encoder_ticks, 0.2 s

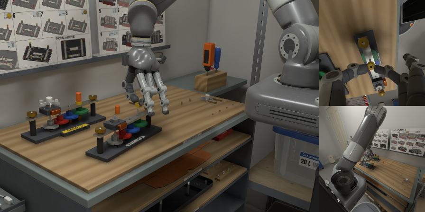R joints 30 40 61 117 -53 56 -127, 493 181 1008, -5 11 -99, -96 28 8, 13, tips 0 -21 158, 30 95 176, 0 15 160, -30 102 174. Torso joints 836. Base. Camera -183 1071 1375, 53 -79 -32, -82 -57 4
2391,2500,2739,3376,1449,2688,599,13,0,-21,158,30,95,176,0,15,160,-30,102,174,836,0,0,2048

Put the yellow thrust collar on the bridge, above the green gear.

2380,2498,2728,3381,1439,2674,618,0,0,-14,155,30,95,176,0,5,155,-30,101,174,836,0,0,2048
